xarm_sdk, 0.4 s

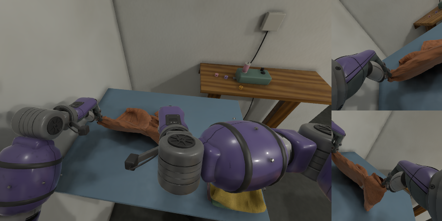R 408 45 177, 34 6 -94, 93 15 34, 0, tips 13 52 121, 23 50 126, 3 47 125, -13 47 122. L 458 306 119, 24 1 -97, -97 -5 -24, 0, tips 12 -49 121, 21 -46 124, 3 -49 126, -13 -47 122. Base. Head 8 48. Camera 153 11 543, 66 9 -74, 14 -99 0
right.set_servo_cartesian([408.1, 44.7, 176.9, 159.9, -0.2, 99.3])
right.set_gripper_position(0)
right.move_thumb(13.3, 51.9, 120.6)
right.move_index(22.6, 50.1, 125.7)
right.move_middle(3.1, 47.1, 125.4)
right.move_ring(-12.7, 47.3, 121.7)
left.set_servo_cartesian([458.1, 306.2, 118.8, -166.2, -0.3, -87.0])
left.set_gripper_position(0)
left.move_thumb(11.9, -49.4, 121.4)
left.move_index(21.5, -45.6, 124.0)
left.move_middle(2.7, -49.3, 126.0)
left.move_ring(-12.6, -47.1, 121.8)
base.move(0.0, 0.0, 0.0)
head.move(8.0, 47.9)

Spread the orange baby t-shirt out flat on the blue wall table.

right.set_servo_cartesian([430.4, 43.9, 177.3, 159.9, -0.2, 99.3])
right.set_gripper_position(4)
right.move_thumb(20.7, 82.5, 98.8)
right.move_index(17.7, 22.2, 109.8)
right.move_middle(5.9, 33.9, 117.9)
right.move_ring(-12.7, 47.5, 121.7)
left.set_servo_cartesian([480.3, 306.0, 119.6, -166.1, -0.2, -87.0])
left.move_thumb(21.2, -82.9, 98.8)
left.move_index(17.8, -22.8, 110.5)
left.move_middle(5.7, -33.9, 117.4)
left.move_ring(-12.6, -47.0, 121.8)
base.move(-20.3, 0.1, 0.0)
